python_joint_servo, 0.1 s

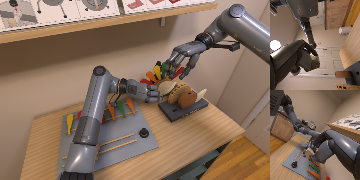R joints 48 65 -20 96 135 -81 -50, 531 -158 319, -9 46 -88, -3 89 46, 41, tips 17 18 124, 26 75 125, 6 76 125, -13 40 66. L joints 49 13 -16 74 115 -94 -123, 546 -97 225, 5 -92 -40, 91 21 -36, 9, tips 17 -28 124, 25 -63 125, 6 -45 64, -14 -42 57. Torso joints 710. Camera 195 109 592, 73 -22 -64, -33 -94 -5
right.servo_j([0.842, 1.141, -0.348, 1.676, 2.363, -1.421, -0.866])
right.gripper.move(0.041)
right.move_thumb(0.017, 0.018, 0.124)
right.move_index(0.026, 0.075, 0.125)
right.move_middle(0.006, 0.076, 0.125)
right.move_ring(-0.013, 0.040, 0.066)
left.servo_j([0.861, 0.229, -0.278, 1.287, 2.005, -1.648, -2.150])
left.gripper.move(0.009)
left.move_thumb(0.017, -0.028, 0.124)
left.move_index(0.025, -0.063, 0.125)
left.move_middle(0.006, -0.045, 0.064)
left.move_ring(-0.014, -0.042, 0.057)
torso.move(0.710)

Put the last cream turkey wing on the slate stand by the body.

right.servo_j([0.844, 1.140, -0.347, 1.681, 2.363, -1.422, -0.870])
right.move_index(0.026, 0.076, 0.125)
right.move_ring(-0.013, 0.040, 0.067)
left.servo_j([0.870, 0.229, -0.285, 1.279, 2.013, -1.645, -2.158])
left.gripper.move(0.000)
left.move_thumb(0.019, -0.044, 0.119)
left.move_index(0.024, -0.048, 0.119)
left.move_middle(0.006, -0.045, 0.063)
left.move_ring(-0.013, -0.042, 0.057)
